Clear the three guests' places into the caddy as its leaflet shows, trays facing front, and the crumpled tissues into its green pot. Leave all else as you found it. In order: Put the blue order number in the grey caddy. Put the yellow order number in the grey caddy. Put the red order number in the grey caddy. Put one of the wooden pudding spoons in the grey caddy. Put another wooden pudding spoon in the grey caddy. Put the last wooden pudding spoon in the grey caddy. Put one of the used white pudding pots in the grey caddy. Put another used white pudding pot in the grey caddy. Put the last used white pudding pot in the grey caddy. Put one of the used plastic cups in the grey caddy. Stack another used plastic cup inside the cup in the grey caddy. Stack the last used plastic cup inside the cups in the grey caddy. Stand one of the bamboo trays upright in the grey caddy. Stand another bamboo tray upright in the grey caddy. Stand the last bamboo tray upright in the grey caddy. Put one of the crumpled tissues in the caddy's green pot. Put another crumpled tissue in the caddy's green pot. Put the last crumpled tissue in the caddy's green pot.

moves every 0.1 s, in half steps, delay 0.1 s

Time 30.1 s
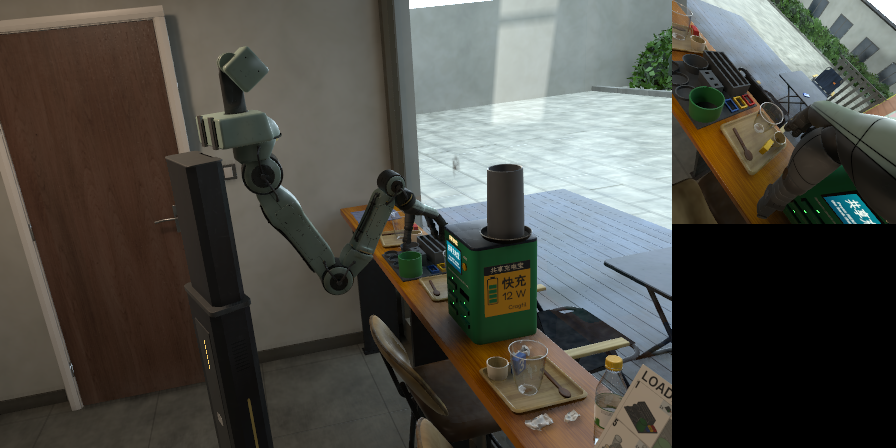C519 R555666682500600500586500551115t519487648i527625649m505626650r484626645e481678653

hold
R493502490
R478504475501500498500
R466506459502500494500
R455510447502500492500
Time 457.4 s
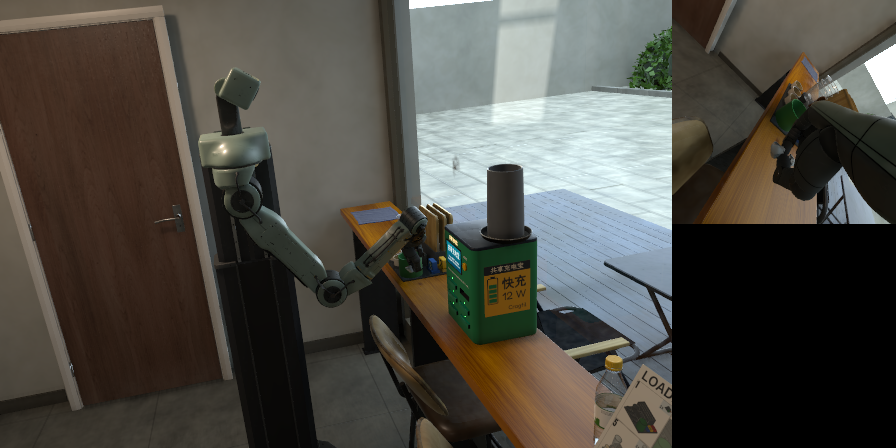C519 R550697705517598504490498600000t522543630i526560630m508553581r487550571e477687656

R506486613499514512500t500507497i500496498m500500499r500500499
R506488613499514514500m500501497r500501498
R507488603501512512500t501508496i501495497r500501497
R506488595501512510500m500501497
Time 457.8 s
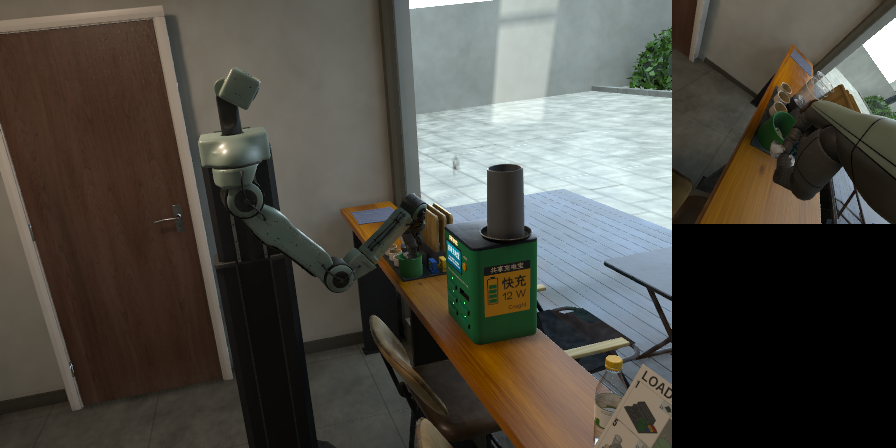C519 R551695726508600501499499600000t522543630i526560630m508554578r487551569e482680669

R505488587499512510500t501509496i501494497
R504492579499510508500
R505510563501508506500m500500499
R503530547502506504500r499501499
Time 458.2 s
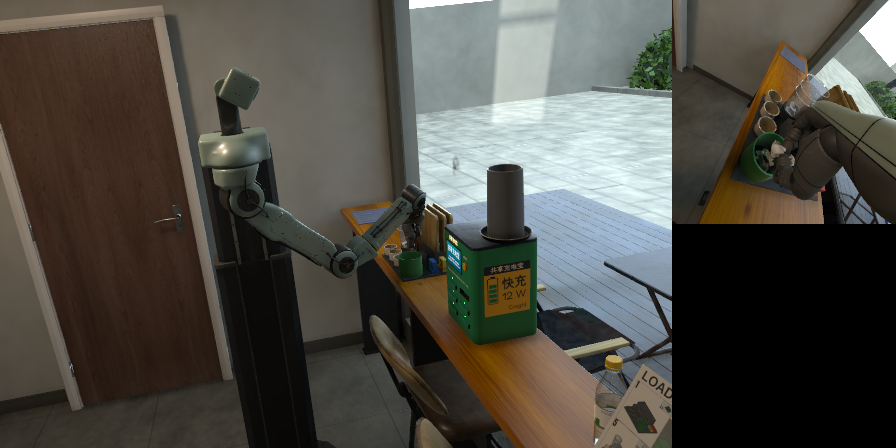C519 R552695745500600499507501600000t522544630i525560630m508554576r487551568e485674678

R502540522
R502544502
R500538496t501508496i501495497
R500526498t501506497i501496498
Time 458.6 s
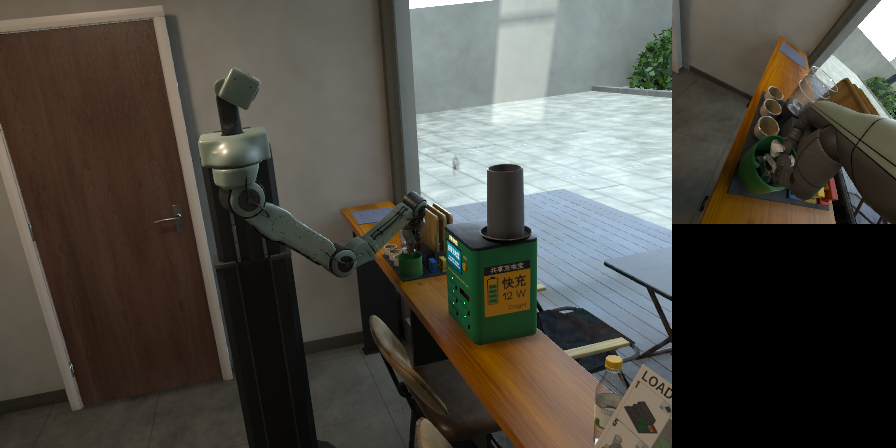C519 R552704746500600500508500600000t522544630i525560630m508554576r486552567e483675678

R498516498t500505497i500497498m500499502r501499502
Rm500499503r501498503
Rm500499504
Rr500499502
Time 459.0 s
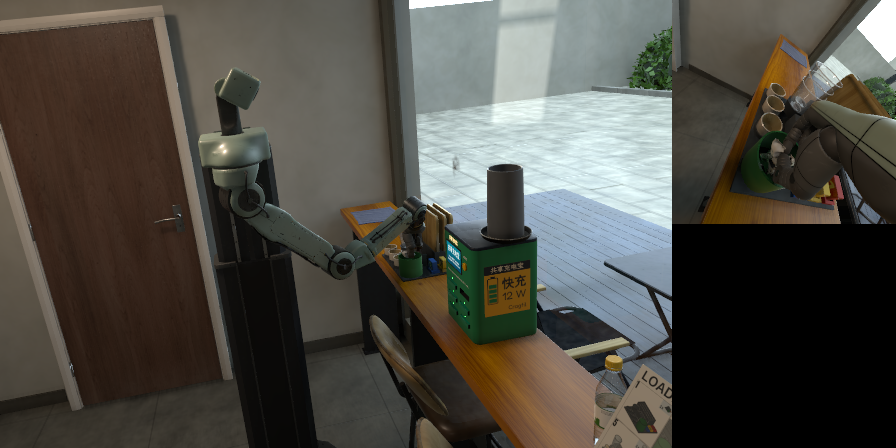C519 R552705746500600500508500600000t522544630i525561630m508553579r487550570e483676678

hold
Rr500500501
hold
hold
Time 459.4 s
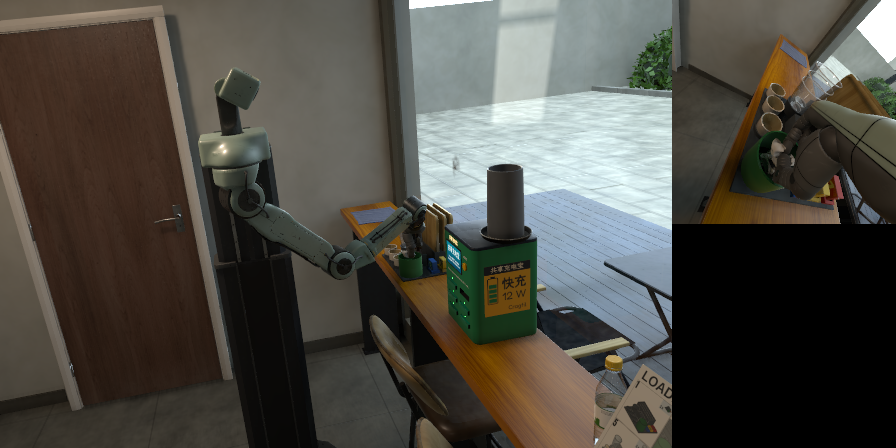C519 R552705746500600500508500600000t522544630i525561630m508553580r487550571e483676678

Ri500498499m500500501r500500501
Rt500500498i499504500m500500503r500499503
Rt500494499i498513501m500500506r500499506
Rt500491499i498514500r500499507
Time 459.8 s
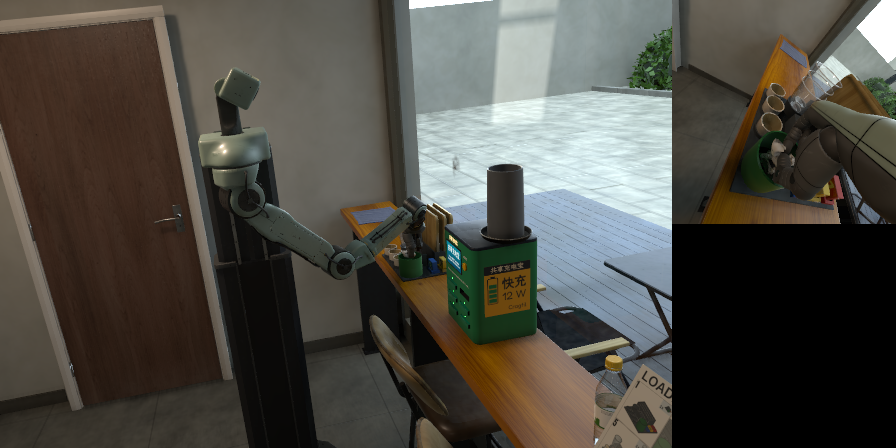C519 R552705746500600500508500600001t522541629i524569630m508553585r487549576e483676678

Ri498512500m499501504
Ri499506500m499500503
hold
Rm500500502
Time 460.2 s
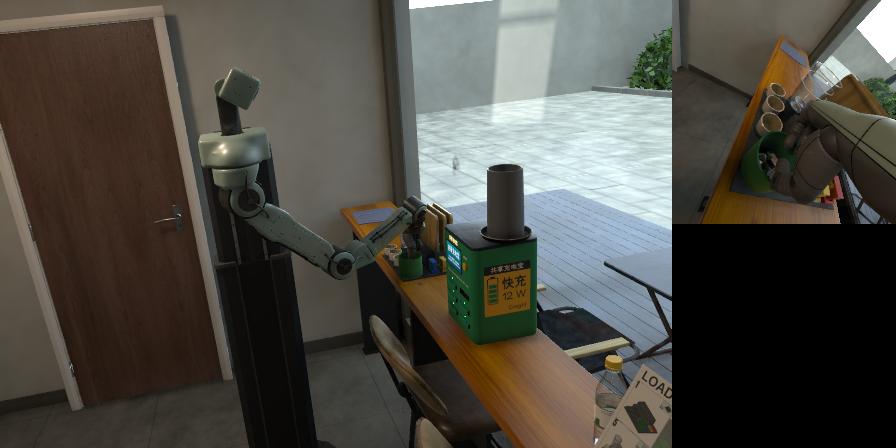C519 R552705746500600500508500600011t522535629i523578630m508553589r487549579e483676678

hold
Rm500500501
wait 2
R498478500t500497500i499503500
R492458499t500493500i499506500
R474448495t500492500i499509500
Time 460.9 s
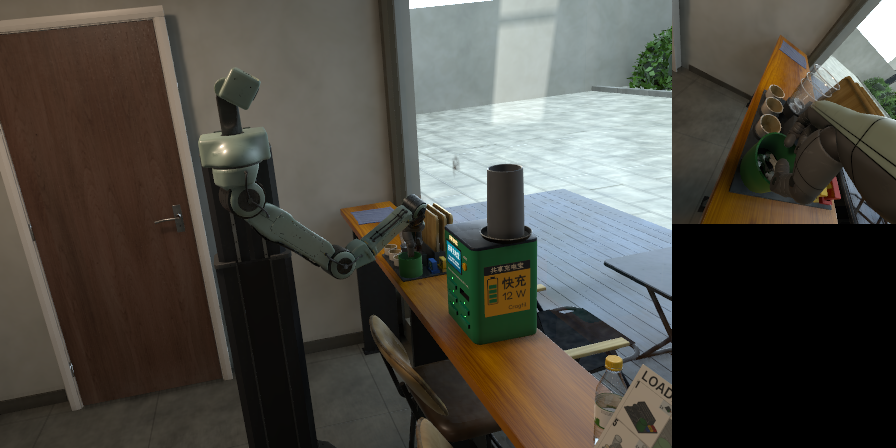C519 R551699746501600500508500600018t522530629i523582630m508553589r487549579e483675678

R455450491t499490502i498510502
R441450490t496489508i497511507
R435452489t498491509i499505507
R439458490t497495507i499504506
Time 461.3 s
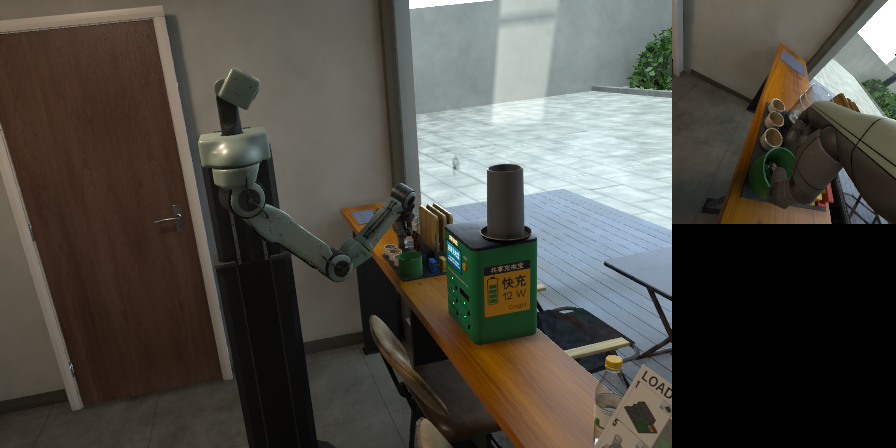C519 R538688743501600501508499600036t519518637i521593638m508553589r487549579e479679678

R448462493t500498503i499502503
R458470494
R468478495
R482488496
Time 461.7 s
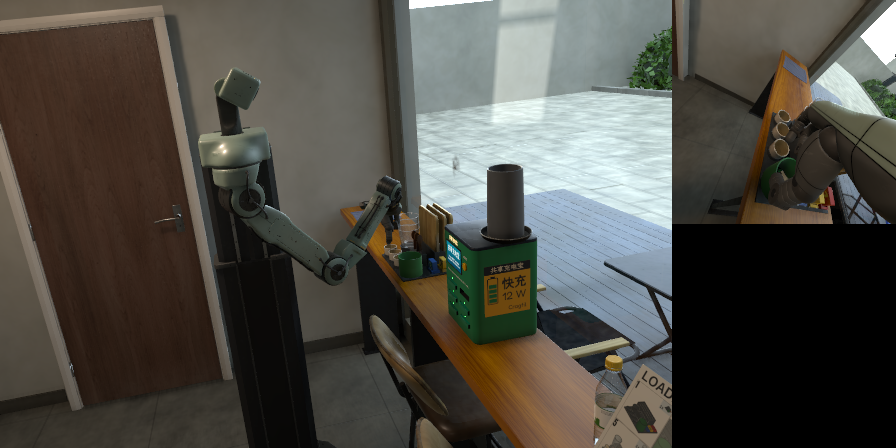C519 R530682742501600500508500600038t519517639i520596640m508553589r487549579e476681678

hold
hold
R500500500500500502500
hold
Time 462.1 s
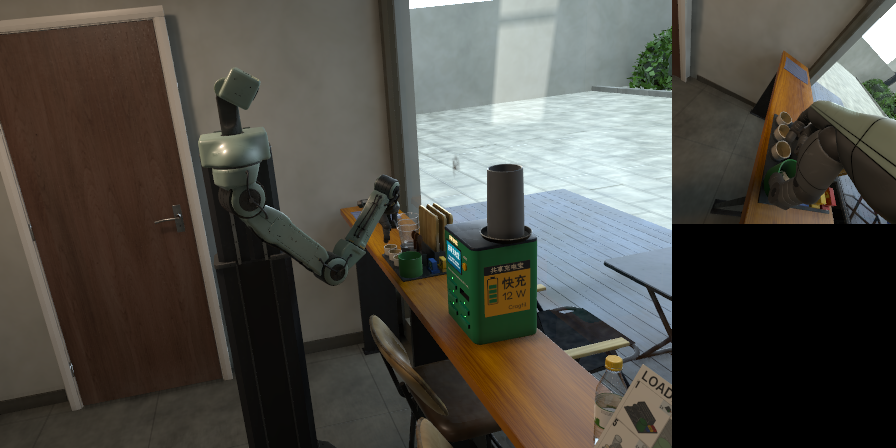C519 R529682742500600500508500600038t519517639i520596640m508553589r487549579e476681678

hold
hold
hold
hold
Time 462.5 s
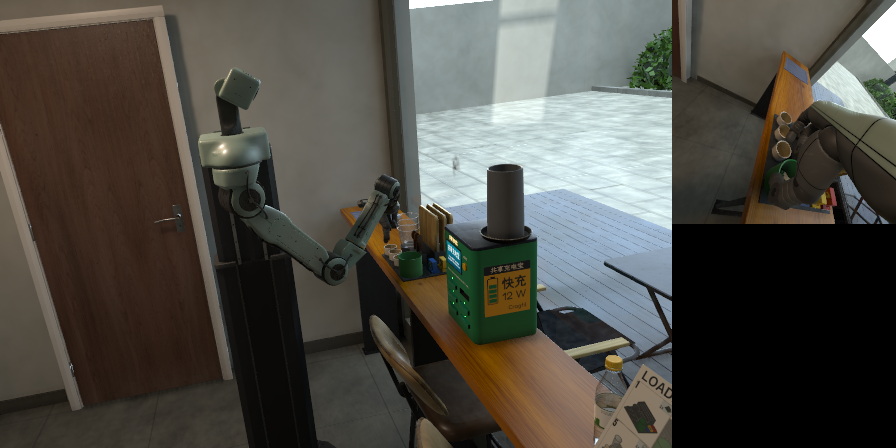C519 R529682742500600500508500600038t519517639i520596640m508553589r487549579e476681678

hold
hold
hold
hold
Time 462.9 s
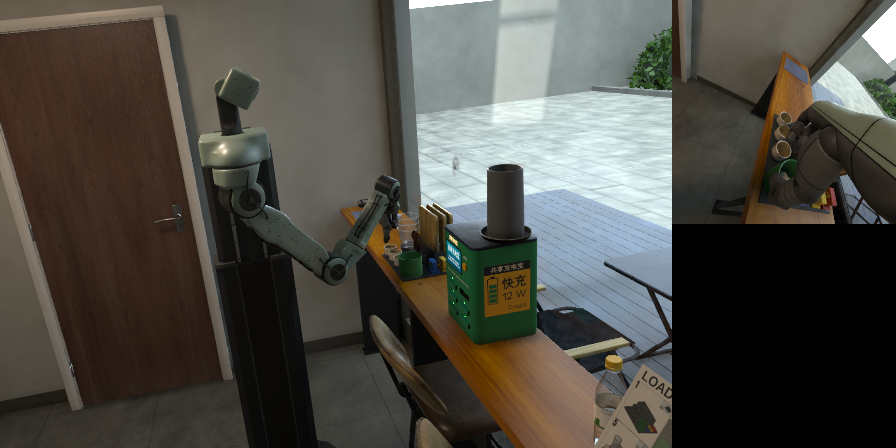C519 R529682742500600500508500600038t519517639i520596640m508553589r487549579e476681678

done
